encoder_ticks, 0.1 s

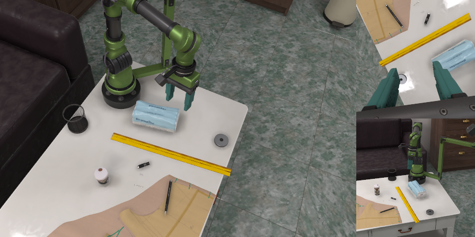R joints -23 -3 2 95 -38 98 -128, 329 117 330, 16 -8 -98, -83 -55 -9, 58. Camera 818 -145 1091, -47 26 -84, 36 93 8
1792,2018,2072,3124,1614,3167,592,58

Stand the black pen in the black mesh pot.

1785,1986,2086,3262,1595,3005,658,44
